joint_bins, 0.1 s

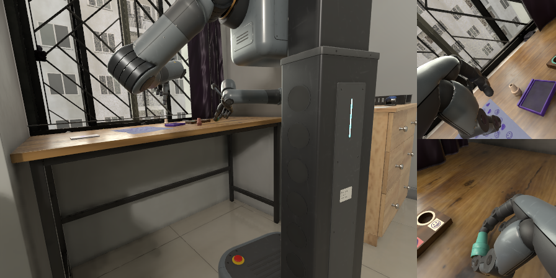R joints 24 24 -57 101 -12 -87 139, 575 -49 786, 49 35 -80, 47 -88 -10, 20, tips 17 21 123, 25 69 125, 6 45 64, -14 43 57. L joints -3 50 -14 130 13 -57 41, 550 267 899, 34 -2 -94, -94 7 -34, 18, tips 17 -22 124, 26 -70 125, 6 -44 75, -13 -40 66. Torso joints 603. Base. Camera -447 493 854, 90 -41 -16, -43 -90 -5

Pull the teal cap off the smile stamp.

128 128 128 127 128 129 128 14 128 128 128 128 128 128 128 128 128 128 128 128 128 128 128 128 128 128 128 49 128 128 128 128 128 128 128 128 128 128 128 128 128 128 128 128
